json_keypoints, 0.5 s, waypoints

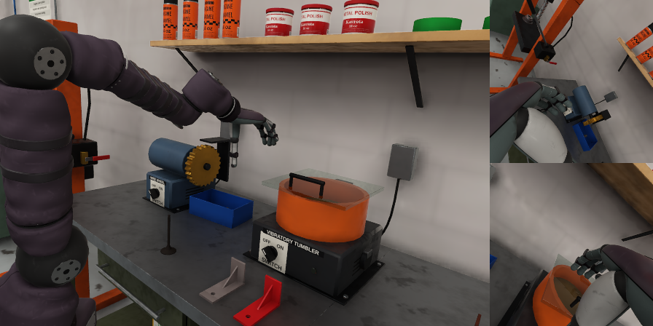R 401 -571 354, 25 -28 -93, 62 -69 38, 114, tips 15 -25 137, 21 110 140, 4 110 140, -13 110 136, -28 107 120. L 373 26 604, 27 -92 -29, -87 -36 34, 114, tips 15 24 137, 21 -109 141, 4 -109 141, -13 -110 136, -28 -111 118. Camera -522 -483 547, 97 -8 -24, -6 -100 7
{"right": {"points": [370.7, -537.9, 465.3, 359.5, -525.2, 328.9, 442.9, -617.3, 379.5], "thumb": [15.3, -24.6, 137.3], "index": [20.8, 109.7, 140.2], "middle": [3.7, 109.8, 140.4], "ring": [-12.8, 110.4, 136.0], "little": [-27.6, 107.5, 120.0]}, "left": {"points": [340.4, 136.6, 638.1, 314.2, 2.1, 626.4, 430.8, 50.4, 580.7], "thumb": [15.0, 24.4, 137.4], "index": [21.1, -109.3, 140.6], "middle": [4.0, -109.3, 140.5], "ring": [-12.6, -110.0, 135.9], "little": [-28.1, -111.1, 118.1]}}

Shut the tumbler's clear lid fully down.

{"right": {"points": [368.0, -534.4, 469.6, 356.3, -521.4, 333.3, 439.8, -613.7, 383.3], "thumb": [15.3, -24.7, 137.6], "index": [20.9, 110.4, 140.2], "middle": [3.6, 110.2, 140.2], "ring": [-12.7, 109.9, 136.4], "little": [-27.9, 111.0, 117.7]}, "left": {"points": [340.7, 136.4, 637.9, 314.6, 1.9, 626.2, 431.1, 50.2, 580.5]}}
